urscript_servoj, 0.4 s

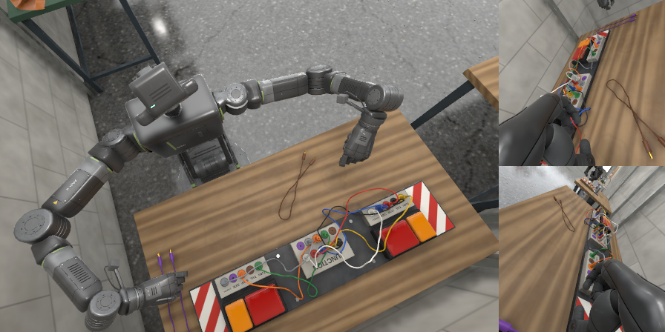R joints 121 50 -105 80 139 -69 -60, 548 -208 965, 3 10 -99, 12 99 10, 15, tips 17 26 106, 17 68 108, 6 44 74, -10 40 66, -22 39 59. L joints 85 82 -37 87 110 -99 -33, 419 473 1041, 0 0 -100, -70 71 0, 15, tips 17 -25 106, 17 -68 108, 6 -43 75, -10 -40 66, -21 -39 60. Torso joints 180. Base. Camera 552 89 1781, -30 10 -95, 41 91 -4
servoj([2.1068, 0.8717, -1.8397, 1.3992, 2.4214, -1.1969, -1.0507]) # right
rq_move(214) # right
set_thumb([0.017, 0.026, 0.106]) # right
set_index([0.017, 0.068, 0.108]) # right
set_middle([0.006, 0.044, 0.074]) # right
set_ring([-0.010, 0.040, 0.066]) # right
set_little([-0.022, 0.039, 0.059]) # right
servoj([1.4800, 1.4351, -0.6451, 1.5178, 1.9195, -1.7236, -0.5767]) # left
rq_move(214) # left
set_thumb([0.017, -0.025, 0.106]) # left
set_index([0.017, -0.068, 0.108]) # left
set_middle([0.006, -0.043, 0.075]) # left
set_ring([-0.010, -0.040, 0.066]) # left
set_little([-0.021, -0.039, 0.060]) # left
set_torso([0.180])
set_base([0.000, 0.000, 0.0000])

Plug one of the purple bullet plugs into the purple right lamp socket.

servoj([2.0384, 0.9559, -1.7075, 1.3133, 2.4274, -1.5627, -0.8925]) # right
rq_move(213) # right
set_thumb([0.017, 0.025, 0.107]) # right
set_index([0.018, 0.069, 0.108]) # right
set_little([-0.021, 0.039, 0.059]) # right
servoj([1.4638, 1.4368, -0.6434, 1.5196, 1.9192, -1.7138, -0.5806]) # left
set_thumb([0.017, -0.026, 0.106]) # left
set_middle([0.006, -0.044, 0.075]) # left
set_little([-0.021, -0.038, 0.060]) # left
set_torso([0.183])
